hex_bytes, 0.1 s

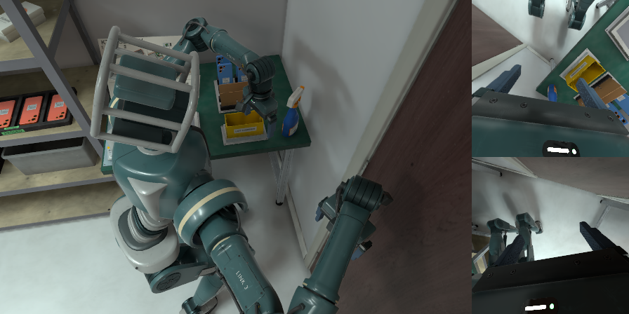R 225 746 292, 0 100 0, 57 0 -82, 110. L 51 757 677, 0 100 0, -57 0 82, 110. Base. Camera 1739, -2 81 58, 100 3 0

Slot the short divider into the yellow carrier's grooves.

8008008008008008000008008008008008008000008448167DF
